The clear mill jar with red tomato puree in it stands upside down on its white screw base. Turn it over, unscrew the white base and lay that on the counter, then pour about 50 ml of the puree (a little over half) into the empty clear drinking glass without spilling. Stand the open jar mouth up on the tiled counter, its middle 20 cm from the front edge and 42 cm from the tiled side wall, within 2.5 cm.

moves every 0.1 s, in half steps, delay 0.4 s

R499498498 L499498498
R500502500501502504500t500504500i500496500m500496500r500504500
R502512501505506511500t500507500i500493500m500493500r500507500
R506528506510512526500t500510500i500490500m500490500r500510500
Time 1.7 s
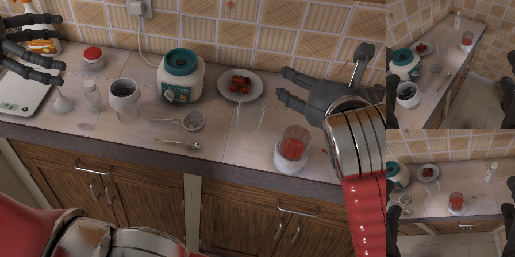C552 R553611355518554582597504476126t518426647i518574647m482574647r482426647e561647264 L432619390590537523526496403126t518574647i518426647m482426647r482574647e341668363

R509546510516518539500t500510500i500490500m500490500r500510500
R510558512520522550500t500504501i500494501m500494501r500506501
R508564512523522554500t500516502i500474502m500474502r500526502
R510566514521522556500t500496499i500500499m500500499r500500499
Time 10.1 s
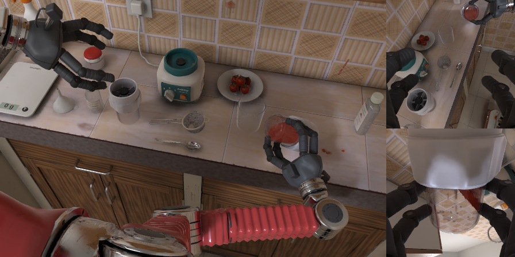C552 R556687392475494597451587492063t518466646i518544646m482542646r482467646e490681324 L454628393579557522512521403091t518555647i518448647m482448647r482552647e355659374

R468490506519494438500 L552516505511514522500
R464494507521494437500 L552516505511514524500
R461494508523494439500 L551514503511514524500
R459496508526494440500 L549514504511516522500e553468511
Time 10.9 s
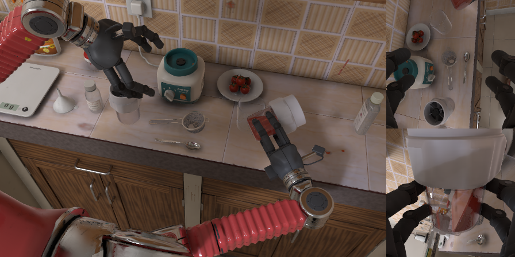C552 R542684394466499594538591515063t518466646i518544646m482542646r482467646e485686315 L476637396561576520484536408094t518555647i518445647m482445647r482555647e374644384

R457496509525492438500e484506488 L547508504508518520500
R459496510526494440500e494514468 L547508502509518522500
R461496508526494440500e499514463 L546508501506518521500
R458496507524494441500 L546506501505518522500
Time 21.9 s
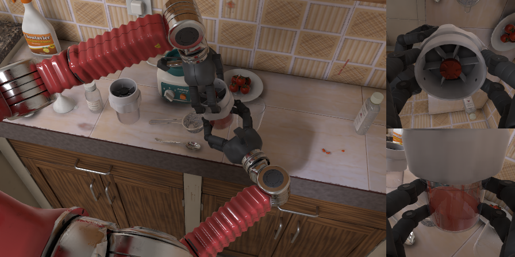C552 R515684402454506588583470546063t518466646i518544646m482542647r482468645e478691300 L509662401526595515504484599064t519540646i518460646m482460646r482540646e418628373

L499488496493476496500i501554476m501554476r501446477
L497486497i501554476m501554476r501446477
L497486497i501554476m501554476r501446477
Li501554476m501554476r501446477
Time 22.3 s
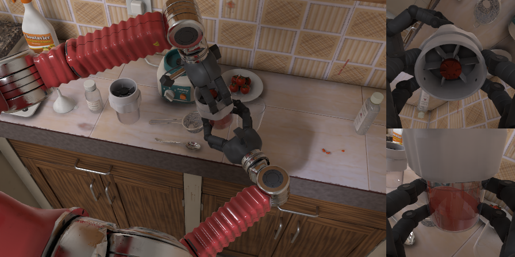C552 R515685402454506588584470546063t518466646i518544646m482542647r482468645e478691300 L509662401526595514456499590064t519540646i518460646m482460646r482541646e416625375

Li501554476m501554476r501446477
L498496499i501554476m501554476r501446477
Li501554476m501554476r501446477
R500498500 L497492497i501554476m501554476r501446477
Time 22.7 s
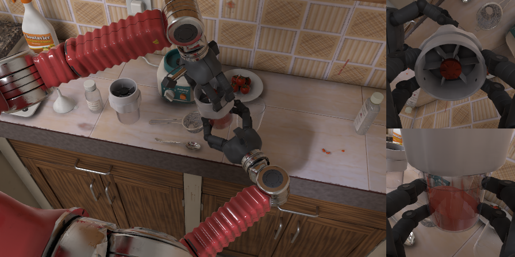C552 R515684402454506588583469546063t518465646i518544646m482542647r482468645e478691300 L509660401526595514443504582064t519540646i518460646m482460646r482540646e416625375

R503504503 L494480495i501554476m501554476r501446477
R509510508499500502500 L486464496502502499500i501554476m501554476r501446477
R518502518495502510500 L470454505507514504500i501554476m501554476r501446477
R524492530491502517500 L455458518516530510500i501554476m501554476r501446477
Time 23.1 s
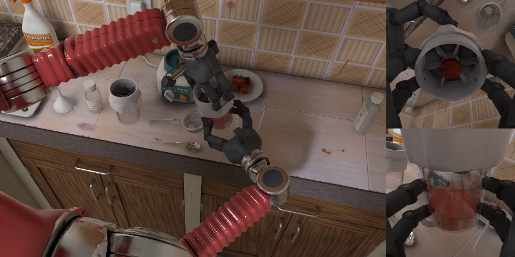C552 R515685402454506588583469546063t518465646i518544646m482542647r482467645e478691300 L509660401526595514443504582064t519540646i518460646m482460646r482540646e416625375

R524484539489504520500 L446488535524544516500i502554476m502554476r502446477
R524484539490504522500 L443520547527552521500i502554476m502554476r502446477
R523482533489504520500 L442536551528556523500i502554476m502554476r502446477
R521482529491502517500 L442538551530558522500i502554476m502554476r502446477
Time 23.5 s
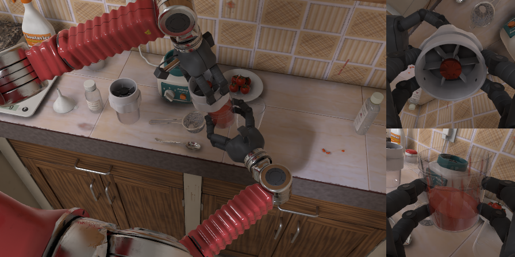C552 R518686405454506589585474546063t518465646i518544646m482542647r482467645e480691302 L505653401526595516448500586064t519540646i518460646m482460646r482540646e414623377

R518484524491502513500 L440538550530558522500i502554476m502554476r502446477
R514488519495502510500 L440538550530558522500i502554476m502554476r502446477
R508490512496502507500 L440538552530558522500i502554476m502554476r502446477
R504494505 L440534552527558521500i502554476m502554476r502446477
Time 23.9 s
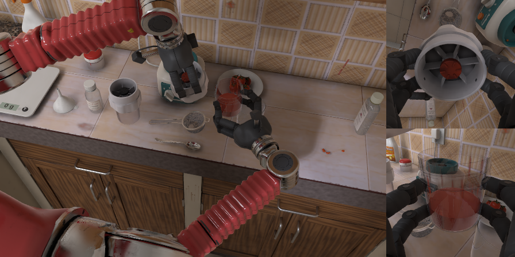C552 R523683413455506589589491545063t518465646i518544646m482542647r482467645e485688309 L493657412520595526485477596064t519540646i518460646m482460646r482540646e404622383

L433524554521560521500i502554476m502554476r502446477
R499496498 L426514558513562523500i502554476m502554476r502446477
L421504562506562525500i502554476m502554476r502446477
L421498562502560527500i502554476m502554476r502446477
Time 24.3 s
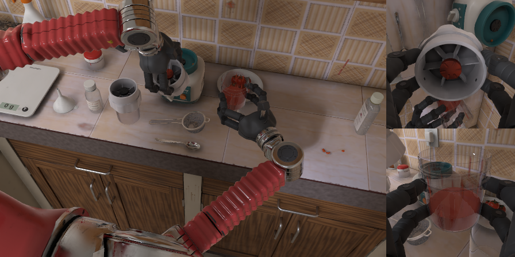C552 R525682416455506589589499545063t518465646i518544646m482542647r482467645e488687313 L482665421519591536523460589064t519540646i518460646m482460646r482540646e391623387

R499496498501500502500 L419494562500562527500i502554476m502554476r502446477
L418496561498562528500i502554476m502554476r502446477
R499496498 L417494563500564527500i502554476m502554476r502446477
L419498562500562527500i502554476m502554476r502446477
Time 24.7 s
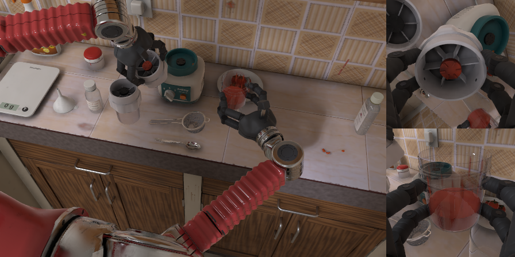C552 R526682417456506589589499545063t518465646i518544646m482542647r482467645e488687313 L466669436520591537569460561064t519540646i518460646m482460646r482540646e377622391

L419504562500562527500i502554476m502554476r502446477
L428522558497556526500i502554476m502554476r502446477
L453562539495538518500i502554476m502554476r502446477
L482598518493518511500i502554476m502554476r502446477
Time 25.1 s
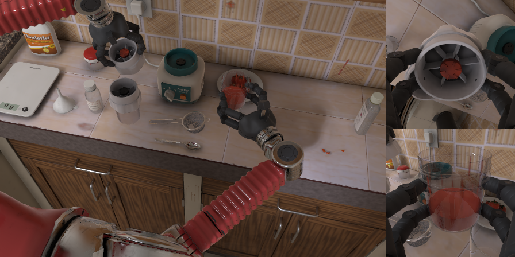C552 R526682417455506589589500545063t518465646i518544646m482542647r482467645e488687313 L449669449517595528594476524064t519540646i518460646m482460646r482540646e368617392

L499614504494506506500i502554476m502554476r502446477
L503608503495500504500i502554476m502554476r502446477
L500590500i502554476m502554476r502446477
Ri500444476r500548479 L499574498i502554476m502554476r502446477
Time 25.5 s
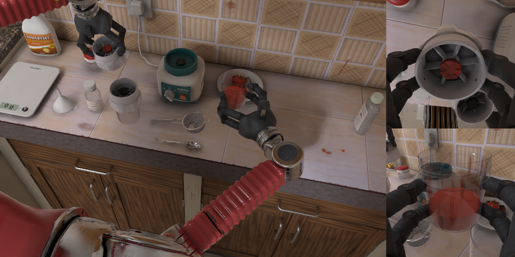C552 R526681417456506589590500545063t518465646i518544646m482542647r482467645e488687313 L436679459510597520599491492064t519540646i518460646m482460646r482540646e368616393

L499546498i502554476m502554476r502446477
L501528498i502554476m502554476r502446477
L499508498i502554476m502554476r502446477
Li502554476m502554476r502446477
